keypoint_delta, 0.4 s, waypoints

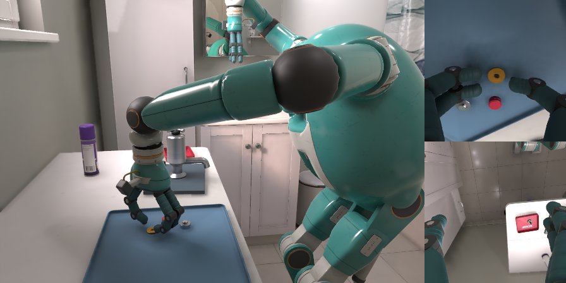R 82 45 1286, 0 100 0, 9 0 -100, 126, tips 0 -75 146, 12 74 147, -12 74 147. L -124 359 616, 0 100 1, -85 -1 53, 31, tips 0 25 129, 12 -23 130, -12 -23 130. Base. Camera 374, 0 28 96, 100 0 0

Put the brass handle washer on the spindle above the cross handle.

R500500500 L500510500509500495490500506t500495500i500504500m500505500
